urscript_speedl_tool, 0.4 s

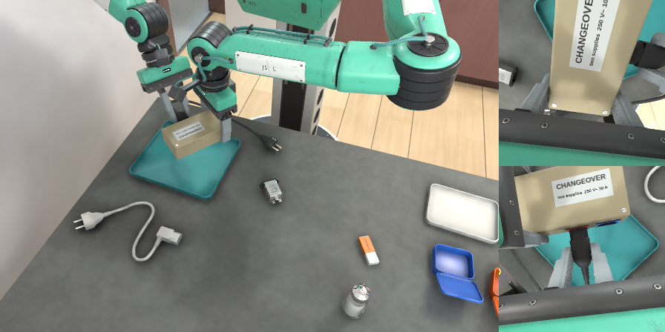R -162 614 666, 26 88 -40, -84 0 -54, 24. L -76 624 637, -2 100 -1, -55 0 84, 72. Camera 745, 0 77 64, 100 0 0

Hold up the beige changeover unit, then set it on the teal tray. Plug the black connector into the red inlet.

speedl(in_tool([0.000, 0.000, 0.000, 0.00, 0.00, 0.00]), a=5) # right
rq_move(254) # right
speedl(in_tool([0.000, 0.000, 0.000, 0.00, 0.00, 0.00]), a=5) # left
rq_move(112) # left
